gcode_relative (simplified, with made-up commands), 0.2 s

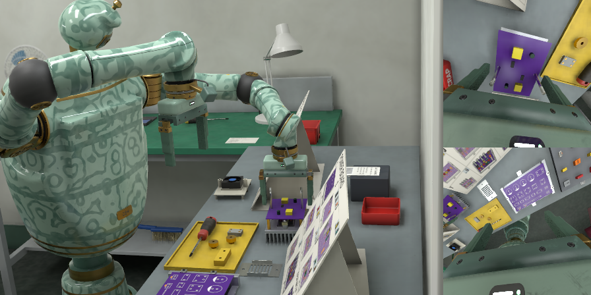R 464 -121 345, 0 0 -100, 0 -100 0, 110. L 484 272 92, -2 1 -100, -93 -36 1, 110. Base. Camera 1280 -1210 754, -53 80 -29, 84 53 -8

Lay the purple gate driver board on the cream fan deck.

T2 G91 G1 X0.3 Y-0.2 Z-3.4
